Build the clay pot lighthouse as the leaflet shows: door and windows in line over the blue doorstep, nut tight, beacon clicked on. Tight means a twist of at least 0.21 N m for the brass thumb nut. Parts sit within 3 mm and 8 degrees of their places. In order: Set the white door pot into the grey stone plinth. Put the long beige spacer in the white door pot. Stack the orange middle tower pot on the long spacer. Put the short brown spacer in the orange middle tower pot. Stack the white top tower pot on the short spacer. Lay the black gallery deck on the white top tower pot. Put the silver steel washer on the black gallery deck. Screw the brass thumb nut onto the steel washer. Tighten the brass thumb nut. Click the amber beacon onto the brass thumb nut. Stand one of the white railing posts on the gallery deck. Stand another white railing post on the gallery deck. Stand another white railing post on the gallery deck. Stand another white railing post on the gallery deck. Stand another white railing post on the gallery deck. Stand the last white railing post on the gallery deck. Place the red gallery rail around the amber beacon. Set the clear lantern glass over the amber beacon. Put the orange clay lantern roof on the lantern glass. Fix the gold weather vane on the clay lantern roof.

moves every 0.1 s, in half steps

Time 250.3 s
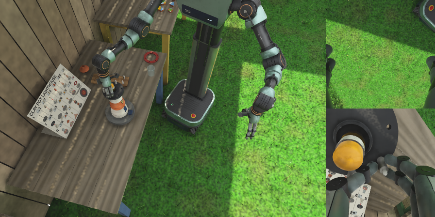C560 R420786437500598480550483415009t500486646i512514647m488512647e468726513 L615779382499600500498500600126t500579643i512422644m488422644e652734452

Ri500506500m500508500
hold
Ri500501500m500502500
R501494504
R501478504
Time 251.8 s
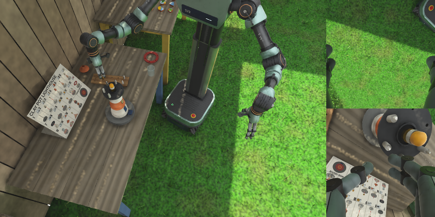C560 R409771463506598483543482412022t500480646i512519647m488520647e458734532 L615779383499600500498500600126t500579643i512422644m488422644e652734452

R488572572501508497500
R493582568499508498500
R496584565500508500500
R501586563500506500500
R503588563500506500500
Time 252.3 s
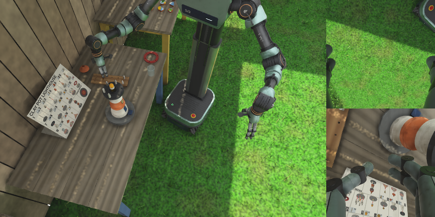C560 R407792481506598483536482408022t500480646i512519647m488520647e459744549 L615779383499600500498500600126t500579643i512422644m488422644e652734452

R507588561
R511588560498504501500
R517586560
R522582560
R527580565
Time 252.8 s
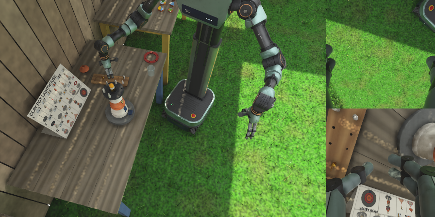C560 R410816497506598482533481407022t500480646i512519647m488520647e464751564 L615779383499600500498500600126t500579643i512422644m488422644e652734452

R534578564500498500500
R541572562500496500500
R544566557500492500500
R536554542500490500500
R529546528499492498500
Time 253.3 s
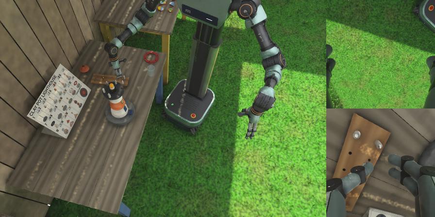C560 R420836513506598483537482409022t500480646i512519647m488520647e472755576 L615779383499600500498500600126t500579643i512422644m488422644e652734452

R517534513499494498500
R510524505500496500500
hold
R501502502500498500500
hold
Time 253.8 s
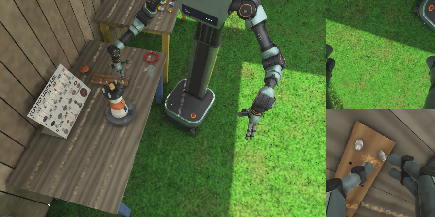C560 R423843515508598483541481411022t500480646i512519647m488520647e473756575 L615779382499600500498500600126t500579643i512422644m488422644e652734452

hold
hold
hold
R501498497
hold
hold
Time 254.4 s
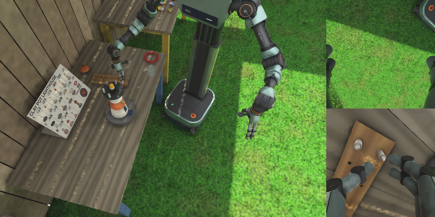C560 R423843514508598483541481411022t500480646i512519647m488520647e473756575 L615779383499600500498500600126t500579643i512422644m488422644e652734452

R501500502
R502514499
R502528495
R502538493
R502542495
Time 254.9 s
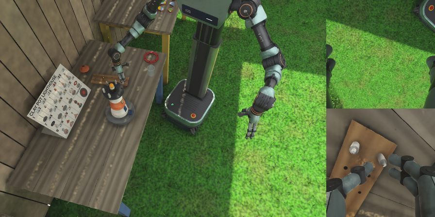C560 R424850513508598483541481411022t500480646i512519647m488520647e474757570 L615779383499600500498500600126t500579643i512422644m488422644e652734452

R505532496
R504520499
hold
R501500502
hold
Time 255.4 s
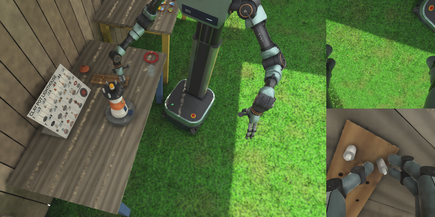C560 R424854512508598483541481411022t500480646i512519647m488520647e474757566 L615779383499600500498500600126t500579643i512422644m488422644e652734452

Rt500505500i500495500m500496500
Rt500506500i500494500m500495500
Rt500506500i500494500m500495500
Rt500506500i500494500m500495500
Rt500506500i500494500m500495500
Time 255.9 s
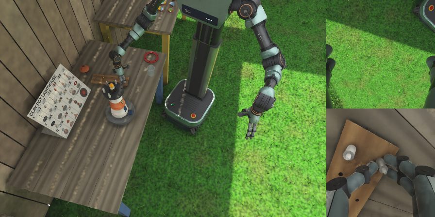C560 R424854512508598483541481411008t500488646i512512647m488514647e474757566 L615779383499600500498500600126t500579643i512422644m488422644e652734452

Rt500506500i500494500m500495500
Ri500493500m500494500
Rt500503499i500497499m500498499
Rt500506497i500496497m500496498
hold
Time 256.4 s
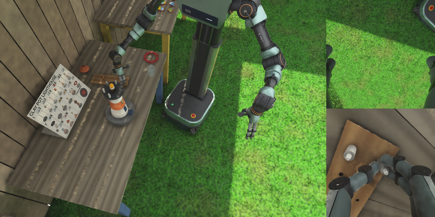C560 R424854512508598483541481411002t500490646i512508647m488511647e474757566 L615779383499600500498500600126t500579643i512422644m488422644e652734452

R501496502t500508497i500494498m500494498
R501484502
R501470502
R501470502
R501476502
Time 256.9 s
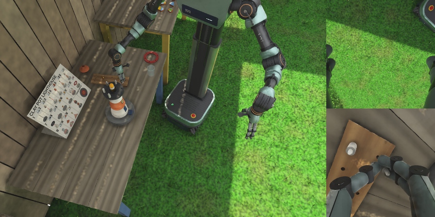C560 R424849512508598483541481411000t500492646i512504646m488512647e474757569 L615779383499600500498500600126t500579643i512422644m488422644e652734452

R501486502
hold
hold
R504482492498502501500
R508464480498504501500
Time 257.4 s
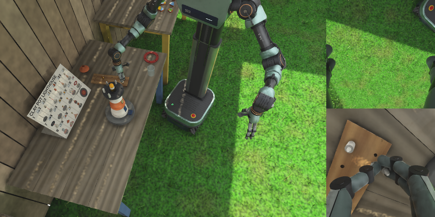C560 R425845511507598482540481411000t500493646i512503646m488512647e474757571 L615779383499600500498500600126t500579643i512422644m488422644e652734452

R514442467499504503500
R521426457499506504500
R525414453499508504500
R529408451497508503500
R533408456499506503500
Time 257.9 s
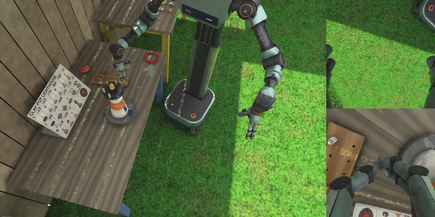C560 R430824499502598481535481408000t500493646i512503646m488512647e477759573 L615779383499600500498500600126t500579643i512422644m488422644e652734452

R536406459499504503500
R535408460498504501500
R535406460500506500500
R533406456500506500500
R532408452
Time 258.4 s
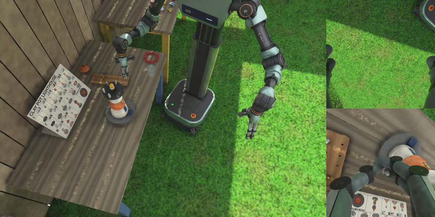C560 R439799486500598480531481407000t500493646i512503646m488512647e480760566 L615779383499600500498500600126t500579643i512422644m488422644e652734452

R525410444500502500500
R516418439501504502500
R507426430
R497434420498502501500
R486446414498502501500
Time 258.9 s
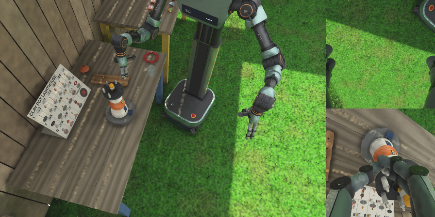C560 R442780469498598480529481406000t500493646i512503646m488512647e481756542 L615779382499600500498500600126t500579643i512422644m488422644e652734452

R479466418499502503500
R480494437
R484516457499502503500
R491524480
R497520497
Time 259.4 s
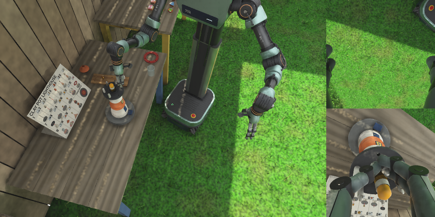C560 R437779453497598480528482406000t500493646i512503646m488512647e481749528 L615780382499600500498500600126t500579643i512422644m488422644e652734452

R499512504
hold
hold
hold
R499502504
R498506505
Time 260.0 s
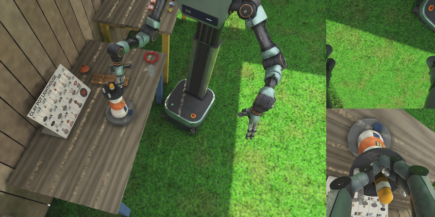C560 R437781454497598480528482406000t500493646i512503646m488512647e481749528 L615779382499600500498500600126t500579643i512422644m488422644e652734452

R498508505
R499510504
R501510504
R501510504
R499510503
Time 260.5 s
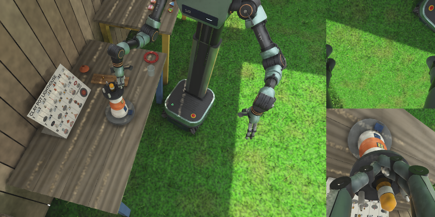C560 R437784454497598480528482406000t500493646i512503646m488512647e481750529 L615779382499600500498500600126t500579643i512422644m488422644e652734452

R499508503
R499504503
hold
hold
Rt500504498i500501500m500494498
Rt500498499i500506500m500499498
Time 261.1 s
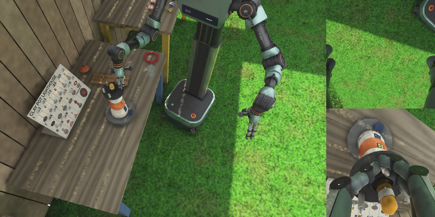C560 R437785454496598480528482406000t500493646i512503646m488512647e482750530 L615779383499600500498500600126t500579643i512422644m488422644e652734452

Rt500490500i500513501m500505499
Rt500487500i500515501m500507499
Ri500516502m500506500
Ri500514501m500504499
Ri500506501m500502500
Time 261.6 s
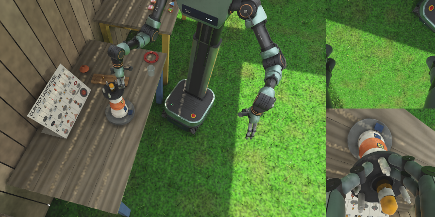C560 R437786454497598480528482406023t500480645i512520646m488520647e482750530 L615779382499600500498500600126t500579643i512422644m488422644e652734452

Ri500501500m500500499
R499490504i500498500m500499500
R499472504
R499452504500502500500t500502500
R501436508500506500500t500505498i500497499m500497499
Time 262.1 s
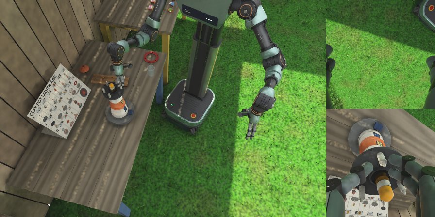C560 R437778454496598480527482406023t500480645i512520646m488520646e481749529 L615779382499600500498500600126t500579643i512422644m488422644e652734452

R504446528501512504500t500501500i500499500m500499500
R508482563503520508500t500499500
R511520590505526507500
R507542597505526507500
R502554595506524504500
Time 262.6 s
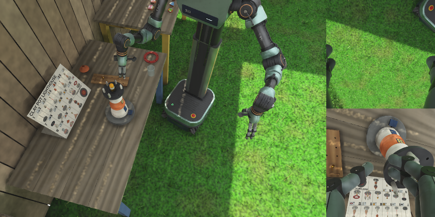C560 R439780473486598484508485401022t500480645i512519646m488519646e484757540 L615779383499600500498500600126t500579643i512422644m488422644e652734452

R499566592505524502500
R493570581504522499500
R487578577505524496500
R481578571507526495500
R477582568506528494500
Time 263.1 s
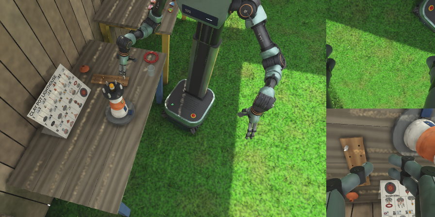C560 R437798492486599492488490401022t500480645i512519646m488519646e485762563 L615779383499600500498500600126t500579643i512422644m488422644e652734452

R475586566504530492500
R474582563503528490500
R473584567503526490500
R474582569501526491500
R478578569501526491500
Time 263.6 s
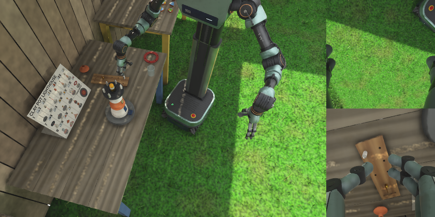C560 R430823512494600498459496409022t500480645i512519646m488519646e480759577 L615779383499600500498500600126t500579643i512422644m488422644e652734452

R480576569501524491500
R483570559502522493500
R489562546502520495500
R494550530501516496500
R497534514499510496500
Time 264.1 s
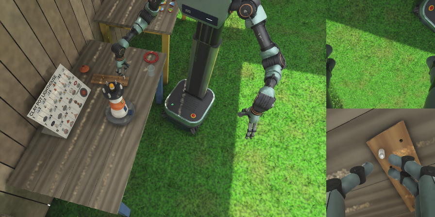C560 R427841524500600500443500418022t500480645i512519646m488519646e478758581 L615779383499600500498500600126t500579643i512422644m488422644e652734452

R499518504499506498500
R501508504500502500500
hold
hold
hold
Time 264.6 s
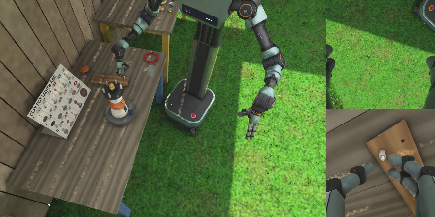C560 R427842525500600500442500419022t500480645i512519646m488519646e478758580 L615779383499600500498500600126t500579643i512422644m488422644e652734452

R498514501
R498530501
R500540500
R502542499
R503534501
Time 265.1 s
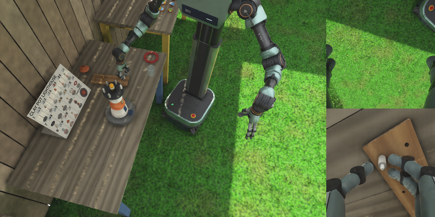C560 R426852524500600500442500418022t500480645i512519646m488519646e478759575 L615779383499600500498500600126t500579643i512422644m488422644e652734452

R501520502
hold
R501502502
hold
Rt500503500i500496500m500497500
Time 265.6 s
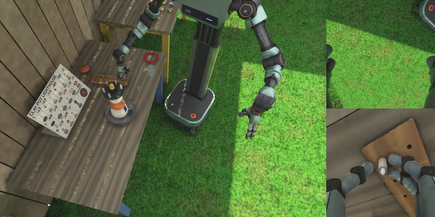C560 R427854525500600500442500418022t500480645i512519646m488519646e479759573 L615779383499600500498500600126t500579643i512422644m488422644e652734452

Rt500504500i500495500m500496500
Rm500496500
Rt500504500i500495500m500496500
Rt500504500i500495500m500496500
Rt500504500i500495500m500496500
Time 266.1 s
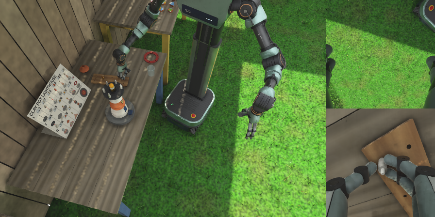C560 R427854524500600500442500418009t500486645i512512647m488513646e479759573 L615779383499600500498500600126t500579643i512422644m488422644e652734452

Rt500504500i500495500m500496500
Rt500504500i500495500m500496500
Rt500504500i500495500m500495500
Rt500501500i500499500m500499500
Rt500503498i500497498m500498498
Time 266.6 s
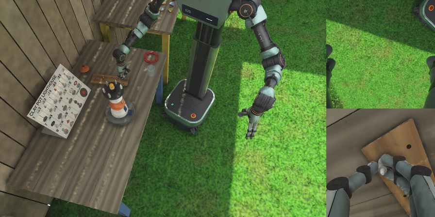C560 R427853524500600500442500418004t500489646i512509647m488510647e479759573 L615779383499600500498500600126t500579643i512422644m488422644e652734452

Rt500504498m500497498
R499496503t500506498i500495498m500496498
R501482502i500497499
R501470502m500495499
R501468502
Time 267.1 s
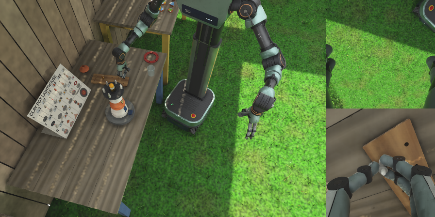C560 R426850525500600500442500418002t500490645i512507646m488510646e479759575 L615779383499600500498500600126t500579643i512422644m488422644e652734452

R501476502
R501486502
hold
hold
R505486490500502500500
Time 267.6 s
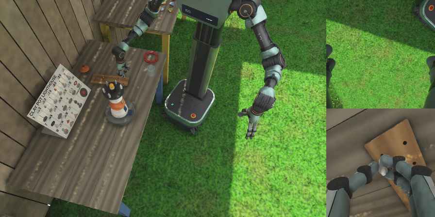C560 R427847524500600500442500419001t500490645i512507646m488510647e478759577 L615779383499600500498500600126t500579643i512422644m488422644e652734452

R512472474500504500500
R519454459500508500500
R527440446500510500500
R532432435499512498500
R533430433497514499500
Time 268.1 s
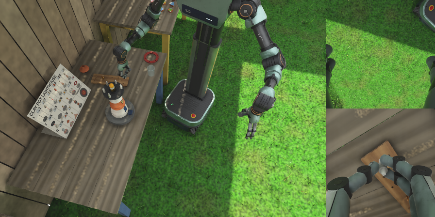C560 R433833510500600499435500424001t500490645i512507646m488510647e481760573 L615779383499600500498500600126t500579643i512422644m488422644e652734452

R535428432497514499500
R535428432499512498500
R536432434499510496500
R538434433497510497500
R541434430495510498500
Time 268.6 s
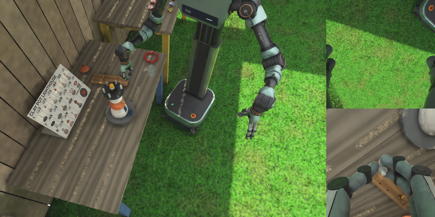C560 R442814491502600497427499432001t500490645i512507646m488510647e485762560 L615779383499600500498500600126t500579643i512422644m488422644e652734452

R545434429494508496500
R546438433496504495500
R545440431494500496500
R543442429494498494500
R540442428494496494500
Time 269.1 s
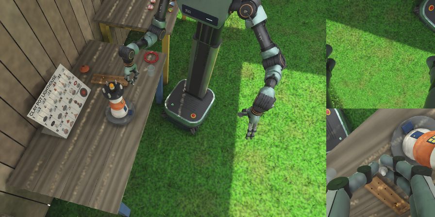C560 R453799472506600492426499433001t500490645i512507646m488510647e492760542 L615779382499600500498500600126t500579643i512422644m488422644e652734452

R531440425494492494500
R517436424494490496500
R493438426497486499500
R470438428501484502500
R445442437502482506500
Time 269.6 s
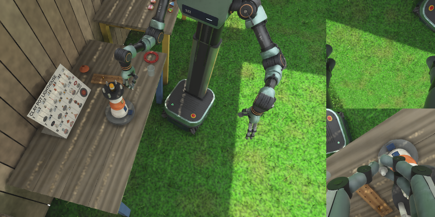C560 R454783451509599490433499426001t500490645i512507646m488510647e489748522 L615779382499600500498500600126t500579643i512422644m488422644e652734452

R431452448505480509500
R421464456507478513500
R426480467507480514500i500498500m500495498
R446502479505482515500
R471520491504486511500
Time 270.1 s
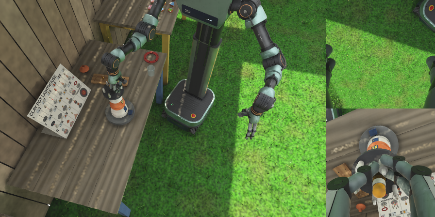C560 R435777440499600499450498414001t500490645i512508647m488510647e477729509 L615779382499600500498500600126t500579643i512422644m488422644e652734453

R489526500503494508500
R497520503
R499512504498500501500
hold
hold
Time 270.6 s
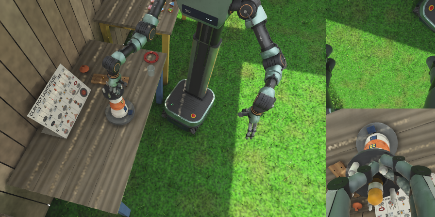C560 R434781440497600499451497413001t500490645i512508647m488510647e477729509 L615779382499600500498500600126t500579643i512422644m488422644e652734453

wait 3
R502498506
R501498508
R500498506
hold
hold
